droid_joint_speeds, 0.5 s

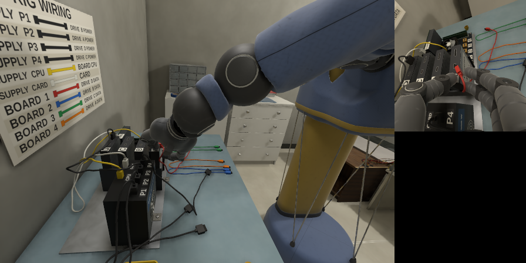R joints 108 19 117 95 9 40 52, 323 -959 965, -68 -30 -67, -1 91 -41, 12, tips 0 -17 177, 15 16 178, -15 18 178. Torso joints 684. Base. Camera 787 -902 1231, -91 9 -41, 7 100 7

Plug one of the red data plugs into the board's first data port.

[0.00, 0.00, 0.00, 0.00, 0.00, 0.00, 0.00, 1.00, 0.000, 0.016, 0.000, 0.000, -0.015, 0.000, 0.000, -0.013, 0.000, 0.000, 0.000, 0.000, 0.000]
